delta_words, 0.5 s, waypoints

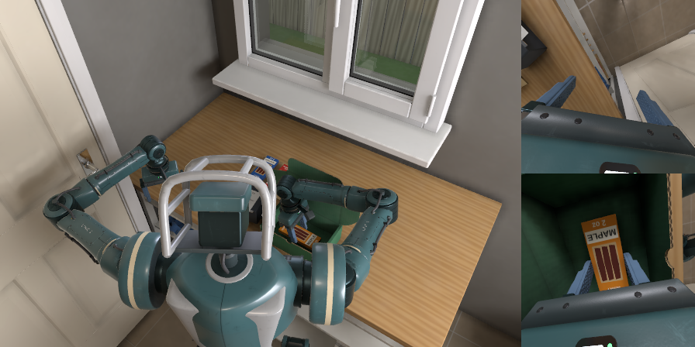R 73 1210 868, 19 97 -14, -58 0 -81, 54. L -363 1070 942, -1 100 1, -96 0 -26, 110. Base. Camera 2021, -3 72 69, 100 5 0

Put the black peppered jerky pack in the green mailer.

R down 10 tipaway 0 open 20 L right 0 B500500500
